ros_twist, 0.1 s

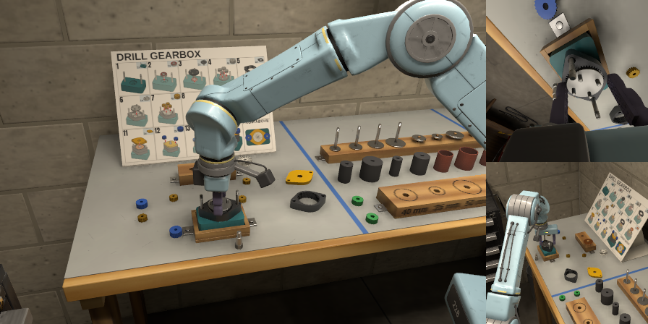R 649 -77 68, 0 0 -100, 11 -99 0, 52. Base. Camera 505 486 506, 15 -85 -50, -98 -18 1

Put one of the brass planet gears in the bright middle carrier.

twist: {linear: {x: 0.000, y: 0.002, z: 0.043}, angular: {x: 0.00, y: 0.00, z: 0.00}}
gripper: {position: 0.061}
cmd_vel: {linear: {x: 0.000, y: 0.000}, angular: {z: 0.00}}
